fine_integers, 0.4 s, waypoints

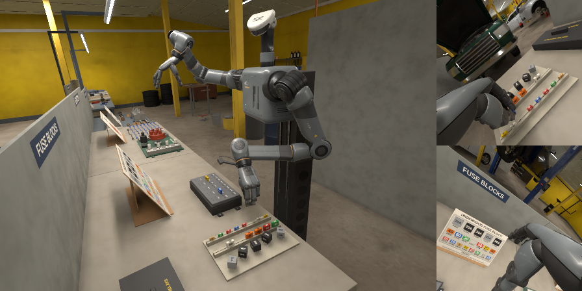R 505 -160 547, 0 0 -100, 100 0 0, 96, tips 17 -13 122, 29 106 123, 6 107 125, -18 107 121. L 293 313 111, 1 10 -100, 1 -100 -10, 0, tips 15 -41 123, 24 -56 124, 6 -56 124, -13 -41 60. Base. Camera 587 1027 626, -24 -91 -33, -96 28 -6
50462,-16036,54731,-22208,-22217,7,9600,1683,-1269,12194,2906,10595,12350,560,10699,12462,-1797,10678,12108,29264,31323,11120,-30460,-174,-152,0,1517,-4131,12289,2427,-5567,12448,560,-5581,12421,-1329,-4064,5970,0,0,0

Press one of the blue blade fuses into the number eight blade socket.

50459,-16087,54722,-22211,-22217,3,9600,1682,-1267,12195,2905,10594,12350,560,10697,12462,-1797,10676,12109,30700,20400,12429,-29836,6057,-346,0,2480,-8579,9220,2227,-2965,11047,560,-3224,10936,-1332,-4200,5712,0,1,0
